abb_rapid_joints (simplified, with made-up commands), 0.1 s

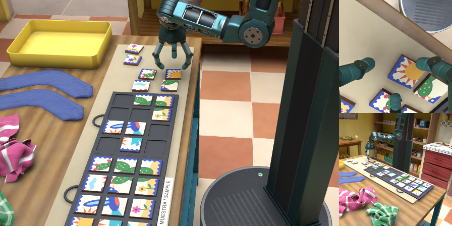R joints 40 1 100 -38 -88 -111, 287 -262 51, 0 0 -100, 38 92 0, 70, tips 0 -43 152, 37 22 152, -38 22 152. Torso joints 811. Base. Camera 680 946 879, -22 -74 -64, -95 32 -3
MoveAbsJ [39.8,1.2,100.1,-38.1,-87.8,-110.6], v10, fine, tool0;
g_MoveTo 70.0;
Set_thumb [0.0,-43.4,152.1];
Set_index [37.4,21.6,152.2];
Set_middle [-37.5,21.7,152.1];
Set_torso [811.0];
Set_base [0.0,0.0,0.0];

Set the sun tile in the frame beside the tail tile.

MoveAbsJ [39.8,1.2,99.2,-38.1,-87.1,-110.1], v40, fine, tool0;
g_MoveTo 70.4;
Set_thumb [0.0,-43.7,152.2];
Set_index [38.2,22.3,152.2];
Set_middle [-37.0,21.6,152.1];
